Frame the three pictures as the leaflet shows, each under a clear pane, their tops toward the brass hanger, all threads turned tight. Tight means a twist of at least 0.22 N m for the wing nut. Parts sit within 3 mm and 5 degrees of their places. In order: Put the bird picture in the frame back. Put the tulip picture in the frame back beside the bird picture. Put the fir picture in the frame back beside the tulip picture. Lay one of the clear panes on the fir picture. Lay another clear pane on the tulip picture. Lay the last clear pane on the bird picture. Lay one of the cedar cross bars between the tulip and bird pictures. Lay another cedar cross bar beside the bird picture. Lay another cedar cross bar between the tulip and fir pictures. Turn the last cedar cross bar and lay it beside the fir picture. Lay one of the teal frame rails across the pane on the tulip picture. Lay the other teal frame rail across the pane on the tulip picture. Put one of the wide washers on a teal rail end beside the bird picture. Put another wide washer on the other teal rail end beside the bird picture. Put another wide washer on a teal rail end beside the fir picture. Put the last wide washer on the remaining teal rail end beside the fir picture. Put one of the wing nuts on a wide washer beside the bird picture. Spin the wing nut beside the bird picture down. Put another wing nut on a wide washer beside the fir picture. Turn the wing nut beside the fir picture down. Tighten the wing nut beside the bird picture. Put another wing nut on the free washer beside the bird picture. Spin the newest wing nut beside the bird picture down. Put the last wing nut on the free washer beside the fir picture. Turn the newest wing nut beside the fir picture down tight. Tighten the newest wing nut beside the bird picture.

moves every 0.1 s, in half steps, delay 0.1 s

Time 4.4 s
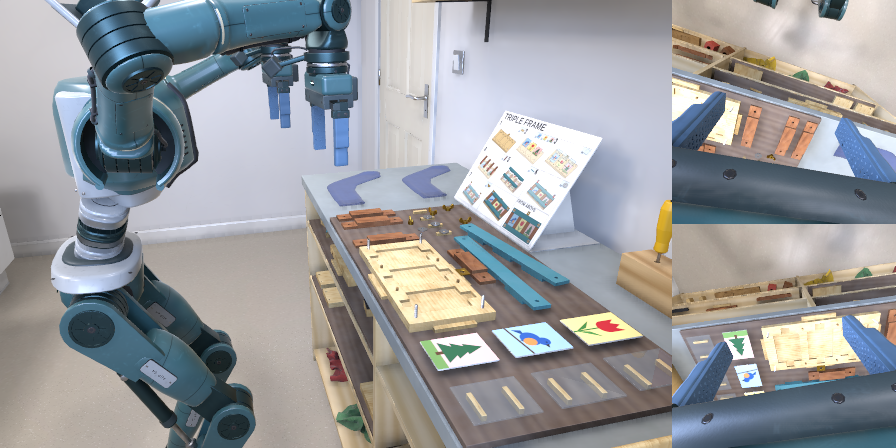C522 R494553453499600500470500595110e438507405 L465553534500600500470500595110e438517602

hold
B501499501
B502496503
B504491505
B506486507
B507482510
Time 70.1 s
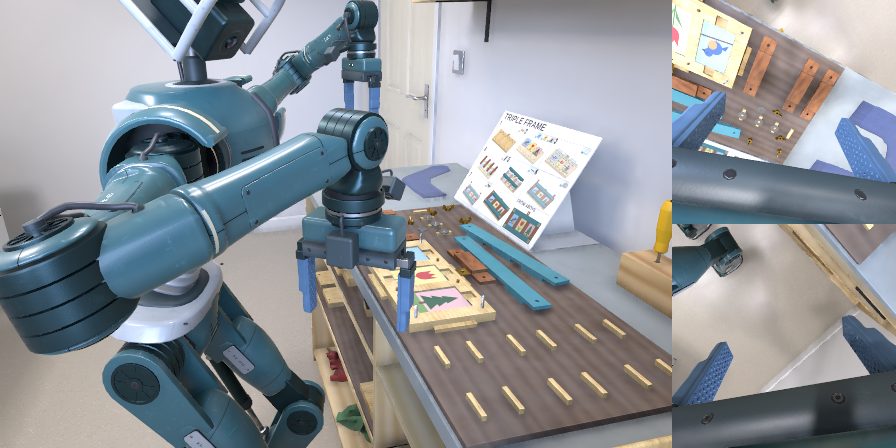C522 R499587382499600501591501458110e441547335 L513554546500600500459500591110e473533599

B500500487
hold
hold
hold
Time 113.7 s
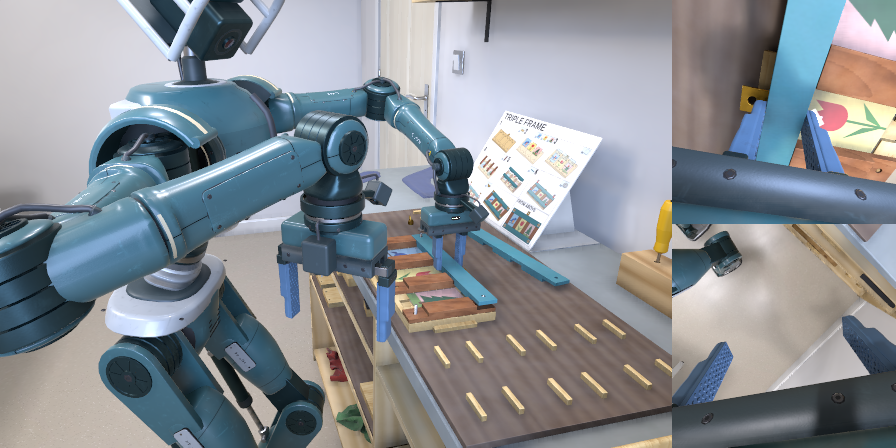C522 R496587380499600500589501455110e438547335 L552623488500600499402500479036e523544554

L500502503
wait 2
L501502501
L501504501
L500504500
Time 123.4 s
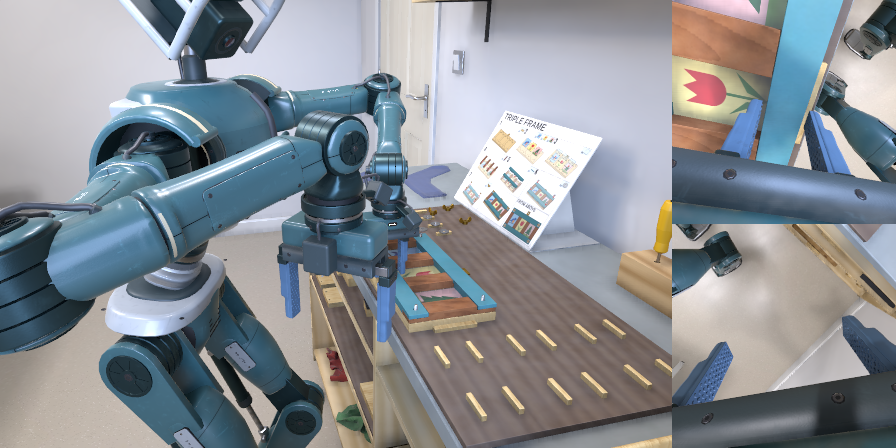C522 R496587380499600500589501455110e438546335 L521619481501600499402501479044e523540553

L507450520499488501492
L518468541500478500500
L522490558501470501500
L526500568501464501500e467496562
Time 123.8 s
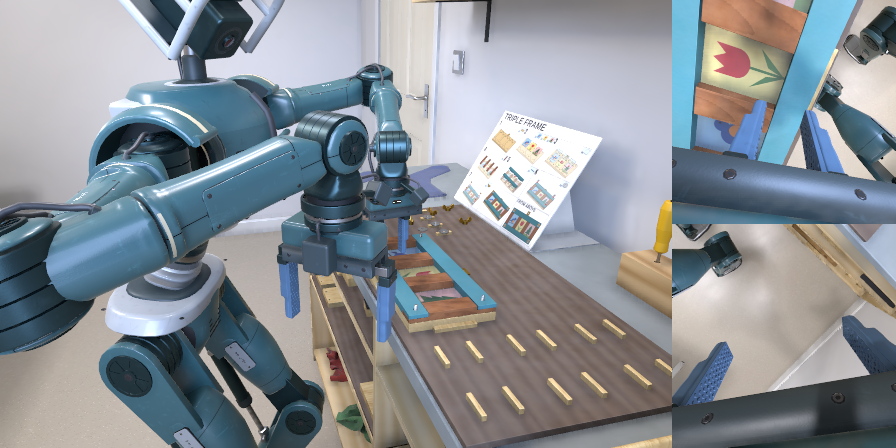C522 R496587380499600500589501455110e438546335 L524612490501600499407500464036e518537563

L527500569500462500500e464496556
L530498570500462500500
L529500571500464500500
L529502571500464500500
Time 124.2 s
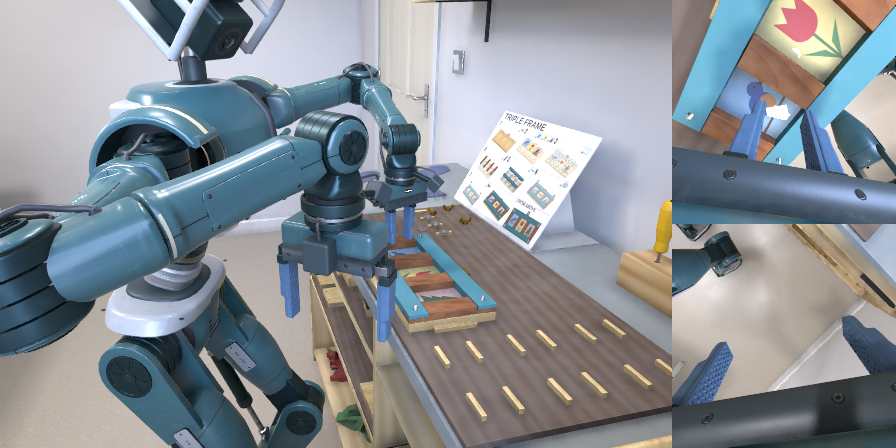C522 R496587380499600500589501455110e438547335 L530612506500600499421500439036e509537576

L530500570500462500500
L530500570503462500500
L529500571503462500500
L527500569500464500500
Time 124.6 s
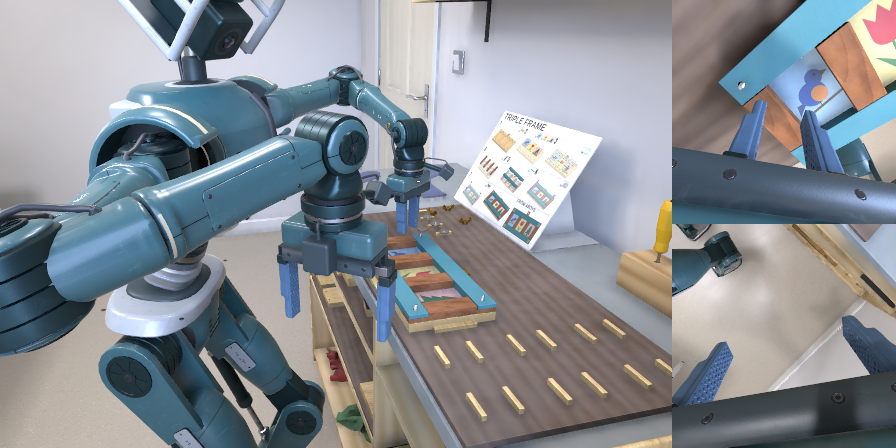C522 R496587380499600500589501455110e438547335 L537613521500600500442500418036e500540585

L529500571500464500500
L529500571501462499500e469500522
L530500570501462499500
L530500570500462500500
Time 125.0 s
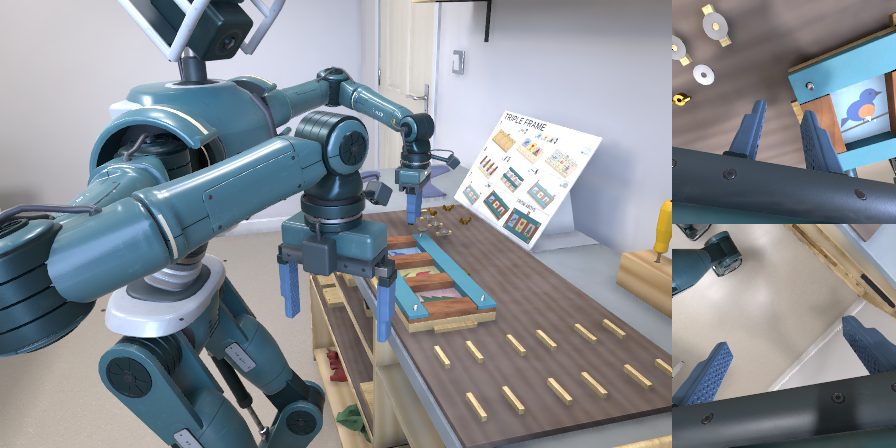C522 R496587380499600500589501455110e438547335 L543612537501600501468501405036e493541591

L527500569500464500500
L527500569500464500500
L526502565501464499500
L523518552503472500500
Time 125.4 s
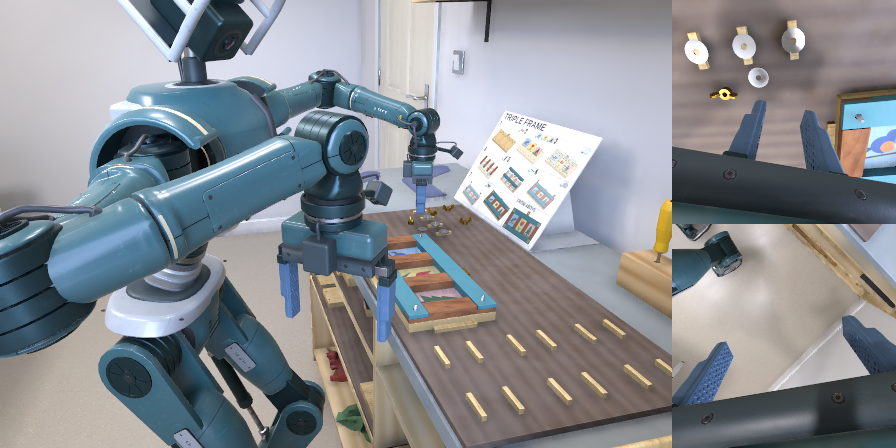C522 R496587380499600500589501455110e438547335 L549613552500600501496501400036e488543594

L516532536503482500500
L509540519500490500500
L503536506
L500522500
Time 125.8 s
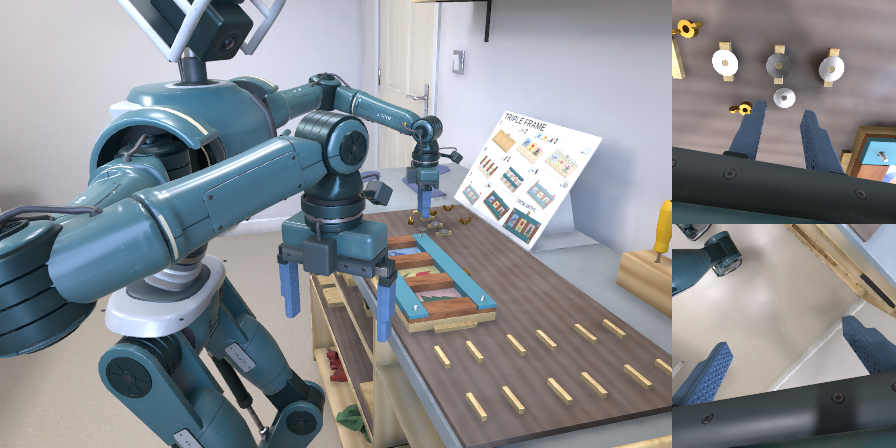C522 R496587380499600500589501455110e438547335 L551620557499600501505501400036e489545594

hold
hold
hold
L500510500
L500522500
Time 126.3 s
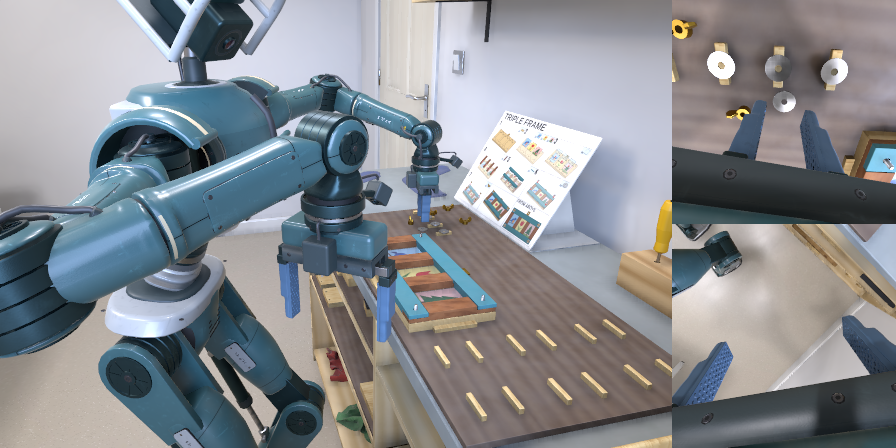C522 R496587380499600500589501455110e438547335 L551621557500600501504501400036e489545593

L500530500
L500530500
L499524501e503498497
L500516500
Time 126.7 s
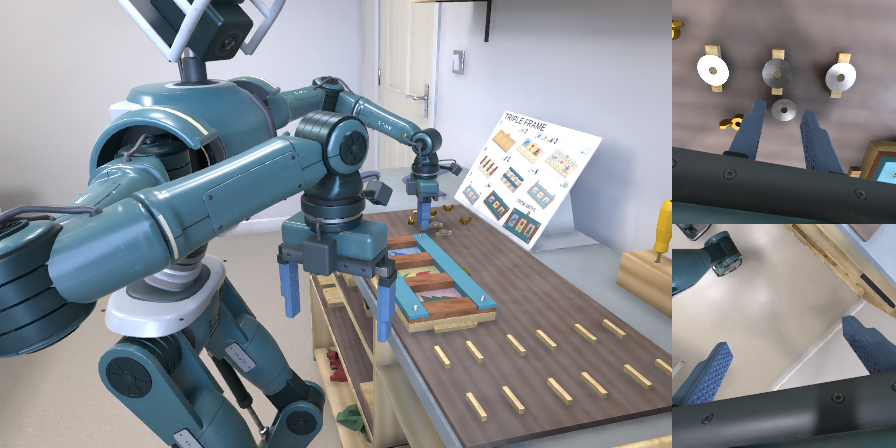C522 R496587380499600500589501455110e438547335 L551628557500600501504501400036e490546593

L501508499
hold
L500502500501500499486
hold
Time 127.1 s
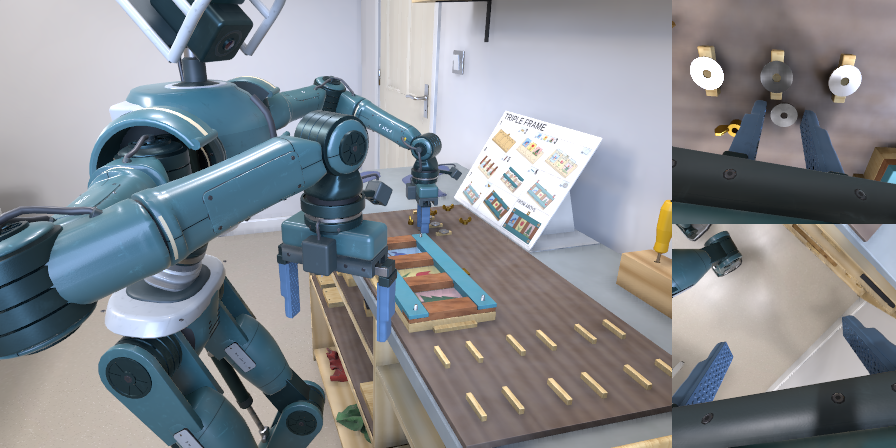C522 R496587380499600500589501455110e438547335 L551629557500600501504501400036e491546592

L499502501500500500500
hold
hold
hold
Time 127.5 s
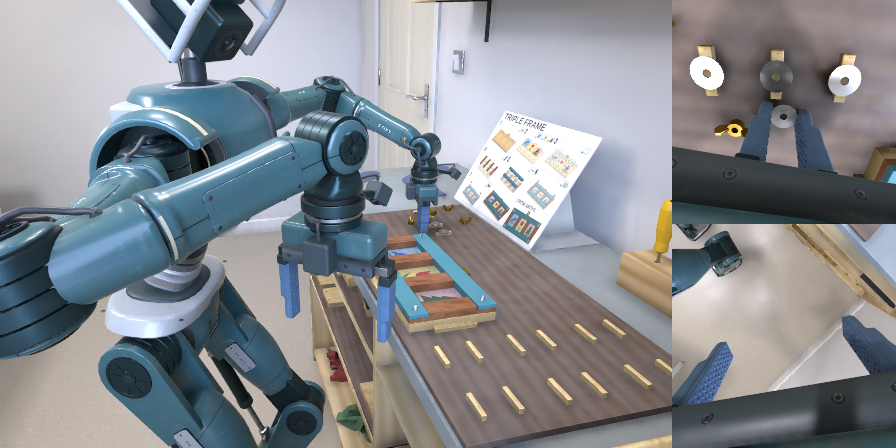C522 R496587380499600500589501455110e438547335 L551629557500600501504501400024e490546593

L500484500500500500497
L499464499500500500497
L493438490500500500497
L483426481500500500497
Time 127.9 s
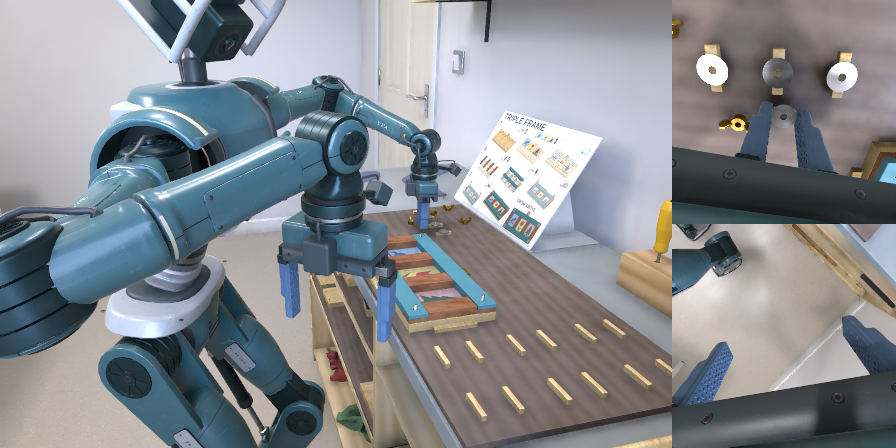C522 R496587380499600500589501455110e438547335 L550624557500600501504501400024e488544594

L469438469
L458462459
L456482454
L453492451
